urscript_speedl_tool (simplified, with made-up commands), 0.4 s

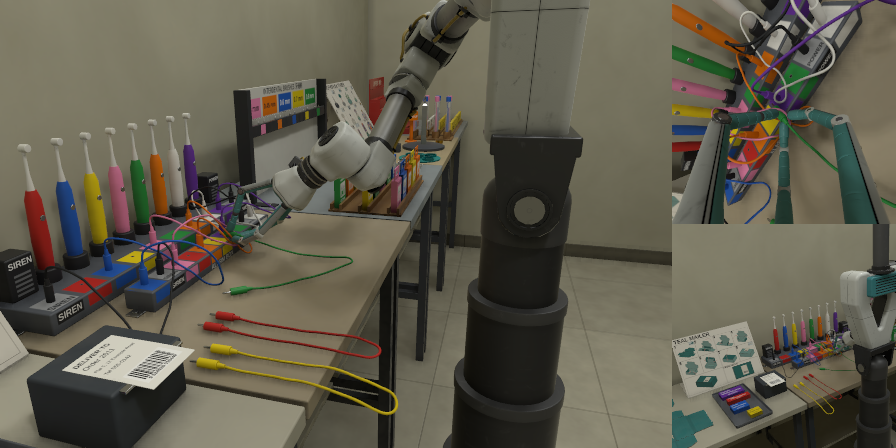R -206 347 1001, -74 63 23, 61 77 -19, 13, tips 0 -16 199, 10 7 198, -9 5 198. Base. Camera 391, 0 31 95, 100 1 0

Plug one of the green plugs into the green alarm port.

speedl(in_tool([-0.001, 0.000, -0.040, 0.00, 0.00, 0.00]), a=5)
rq_move(255)
set_thumb([0.000, 0.000, 0.000])
set_index([0.000, -0.002, 0.001])
set_middle([0.000, 0.000, 0.000])
set_base([0.000, 0.000, 0.000])
